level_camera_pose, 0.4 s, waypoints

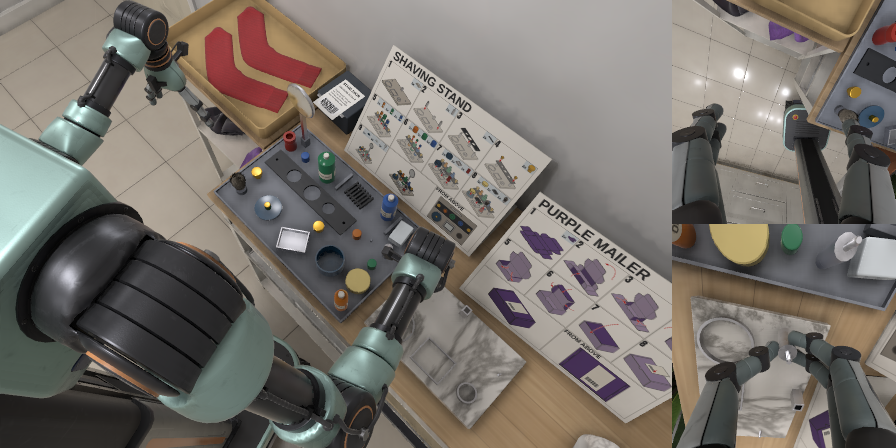R 163 965 290, 4 100 4, 51 -6 86, 8, tips 0 -12 144, 12 12 146, -12 13 146. L -356 844 674, 0 100 0, 88 0 -47, 126, tips 0 75 145, 12 -74 147, -12 -74 147. Base. Camera 1032, 0 91 41, 100 0 0
R541741323504600504551494586008t500500500i500500500m500500500 L411711419500600500588500453126t500500500i500500500m500500500 B500500500

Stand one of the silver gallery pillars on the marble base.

R540742323506600500599494510000t500523488i500480491m500479490
